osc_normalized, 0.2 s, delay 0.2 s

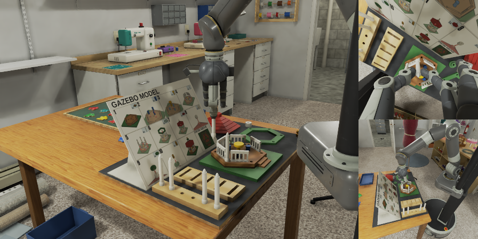R 433 355 206, 1 0 -100, 99 -15 1, 8, tips 0 -17 175, 30 100 175, 0 15 178, -30 95 176. Base. Camera -574 468 527, 94 1 -33, -1 -100 -4

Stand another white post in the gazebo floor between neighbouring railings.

[0.011, -0.003, -0.065, 0.000, 0.000, 0.000, 1.00, 0.000, 0.000, 0.000, 0.000, 0.000, 0.000, 0.000, 0.000, 0.000, 0.000, 0.000, 0.000, 0.000, 0.000, 0.000]
